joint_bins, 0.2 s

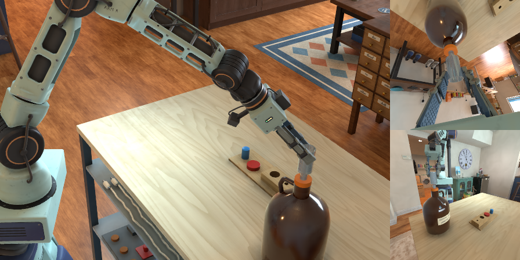R joints -29 25 -37 100 41 21 -33, 693 0 352, 66 -1 -75, 0 100 -2, 37. Torso joints 420. Camera 376 -1097 1138, 5 83 -55, 100 -4 2

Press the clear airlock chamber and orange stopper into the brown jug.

127 127 127 128 127 128 129 99 128
